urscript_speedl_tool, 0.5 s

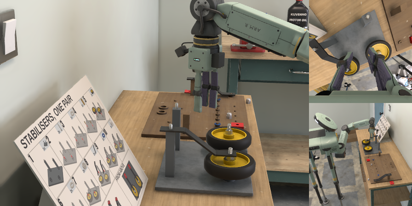R 129 380 1210, 0 100 0, 58 0 82, 43. Base. Camera 551, 0 30 95, 100 0 0

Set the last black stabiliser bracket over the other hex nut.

speedl(in_tool([0.129, 0.232, 0.009, 0.00, 0.00, 1.17]), a=5)
rq_move(163)
set_base([0.000, 0.000, 0.000])
